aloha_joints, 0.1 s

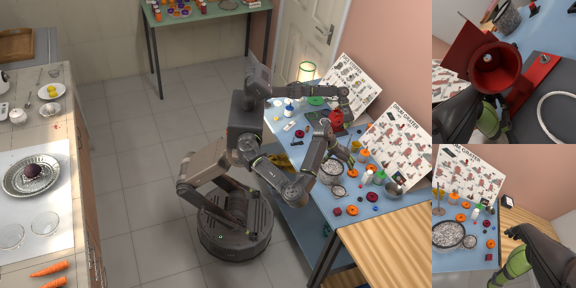R joints 97 53 -66 120 -105 98 -118, 451 -198 301, 0 0 -100, 100 0 0, 96, tips 15 -12 123, 21 106 124, 4 106 125, -13 107 122, -28 104 102. L joints 63 38 -46 38 94 -78 -94, 608 361 21, 17 3 -99, -22 98 -1, 6, tips 17 -31 108, 18 -59 107, 6 -44 65, -10 -42 57, -22 -41 52. Torso joints 344. Base. Camera 40 -1360 1569, -9 69 -72, 99 13 0
[1.098, 0.661, -0.802, 0.655, 1.644, -1.361, -1.635, 0.06, 0.017, -0.031, 0.108, 0.018, -0.059, 0.107, 0.006, -0.044, 0.065, -0.010, -0.042, 0.057, -0.022, -0.041, 0.052, 1.695, 0.921, -1.146, 2.091, -1.841, 1.718, -2.058, 1.00, 0.015, -0.012, 0.123, 0.021, 0.106, 0.124, 0.004, 0.106, 0.125, -0.013, 0.107, 0.122, -0.028, 0.104, 0.102, 0.344, 0.000, 0.000, 0.000]

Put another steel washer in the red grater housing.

[1.099, 0.656, -0.801, 0.642, 1.643, -1.359, -1.644, 0.00, 0.017, -0.035, 0.106, 0.019, -0.055, 0.105, 0.006, -0.044, 0.065, -0.010, -0.042, 0.057, -0.021, -0.040, 0.053, 1.695, 0.921, -1.146, 2.091, -1.840, 1.718, -2.057, 1.00, 0.015, -0.012, 0.123, 0.021, 0.106, 0.124, 0.004, 0.106, 0.125, -0.013, 0.107, 0.122, -0.028, 0.104, 0.102, 0.344, 0.000, 0.000, 0.000]
